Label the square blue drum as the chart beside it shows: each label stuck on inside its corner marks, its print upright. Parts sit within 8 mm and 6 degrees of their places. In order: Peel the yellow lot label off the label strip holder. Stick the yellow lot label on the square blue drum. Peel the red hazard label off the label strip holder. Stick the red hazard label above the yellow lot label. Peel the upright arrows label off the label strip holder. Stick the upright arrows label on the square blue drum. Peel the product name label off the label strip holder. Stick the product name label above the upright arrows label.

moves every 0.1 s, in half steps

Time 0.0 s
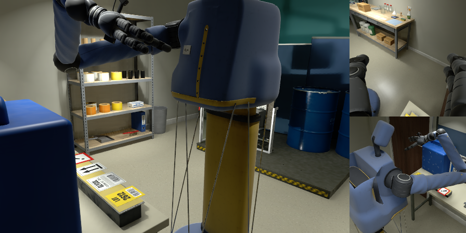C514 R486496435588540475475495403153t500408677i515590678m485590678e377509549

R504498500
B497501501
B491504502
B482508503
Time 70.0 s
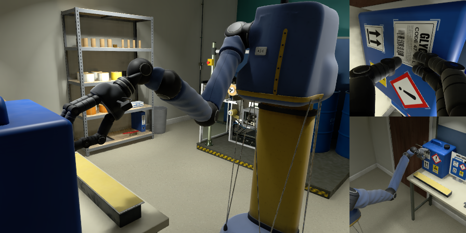C514 R436554400441560446457420459022t500477676i515521677m485521677e536567534

Ri500506502m500506502
R500500500t500495500i500511502m500511502
R506506507498500504500t500487500i500522501m500522501
R515516515496500505500t500479500i500529501m500529501
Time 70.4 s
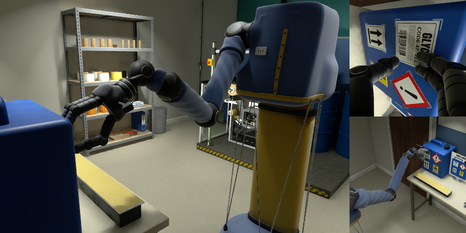C514 R437555402440558445458419459040t500468677i515531678m485530678e537569535

R526530526493500506500t500481500i500533499m500533499
R539538537493502506500i500528498m500528498
R554524550495502507500t500495500i500508499m500508499
R568496560494500508500i500493500m500493500
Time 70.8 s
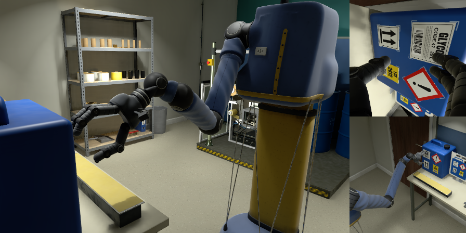C514 R446560411437553443462415463082t500453677i515558677m485557677e543580544

R571484566492500508500i500488501m500488501
R573482567493500506500i500490501m500491501
R571484566495502507500m500495501
R572484564495502507500
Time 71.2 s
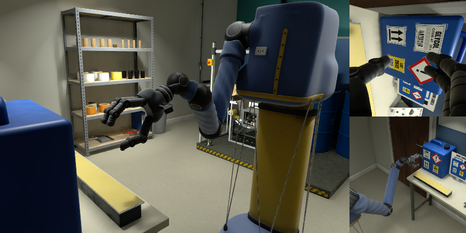C514 R462556426435547440466411468071t500453677i515546678m485546678e547592558

R572484564495500507500m500499500
R568484560495500507500
R545490537
R517496512
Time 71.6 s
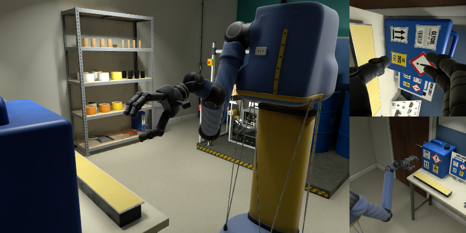C514 R473554436434542438469409471071t500453677i515546678m485546678e547597569

R503500499500502500500
hold
hold
hold
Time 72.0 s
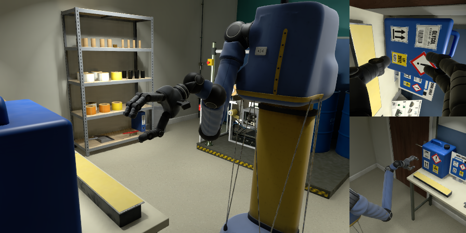C514 R473554435433542439469409472071t500453677i515546678m485546678e547597568

hold
hold
hold
hold
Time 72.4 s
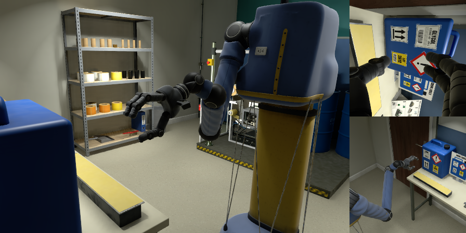C514 R473554435433542439469409472071t500453677i515546678m485546678e547597568

hold
hold
hold
hold
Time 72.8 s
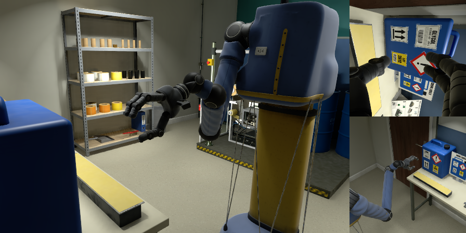C514 R473554435433542439469409472071t500453677i515546678m485546678e547597568

done
